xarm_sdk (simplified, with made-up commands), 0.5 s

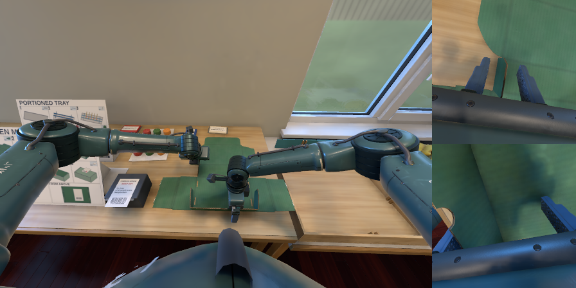R 402 -37 21, 0 0 -100, 100 5 0, 110. L 574 121 82, 54 0 -84, 3 -100 2, 44. Base. Camera 113 6 574, 75 6 -66, 8 -100 0
right.set_servo_cartesian([402.2, -37.1, 20.8, -179.9, 0.1, 92.8])
right.set_gripper_position(850)
left.set_servo_cartesian([573.7, 120.7, 81.9, 178.9, -32.9, 2.3])
left.set_gripper_position(339)
base.move(0.0, 0.0, 0.0)

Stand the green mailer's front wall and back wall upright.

right.set_servo_cartesian([407.8, -39.0, 3.5, -180.3, -0.1, 92.7])
right.set_gripper_position(789)
left.set_servo_cartesian([581.4, 125.3, 51.2, 178.9, -32.9, 3.3])
left.set_gripper_position(277)
base.move(0.1, 0.0, 0.0)
